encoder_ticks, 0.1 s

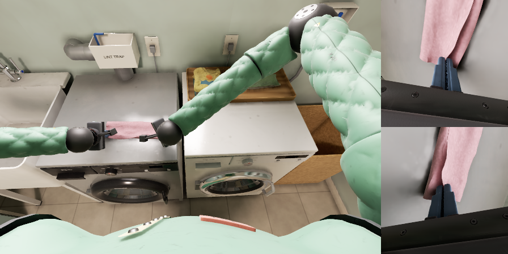R joints 87 11 -128 119 -159 61 15, 564 148 29, 50 35 -79, 66 44 61, 2. L joints 73 75 -119 131 9 -54 2, 559 380 28, 61 0 -79, -79 -1 -61, 2. Torso joints 826. Base. Head 0 56. Camera 133 6 722, 55 0 -83, 0 -100 0
3032,2177,590,3402,239,2741,2221,2,2883,2899,694,3539,2150,1431,2075,2,826,0,0,2048,2049,2685

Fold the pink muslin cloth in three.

3033,2176,591,3406,240,2745,2221,16,2878,2902,695,3543,2138,1430,2081,15,826,0,0,2048,2049,2685
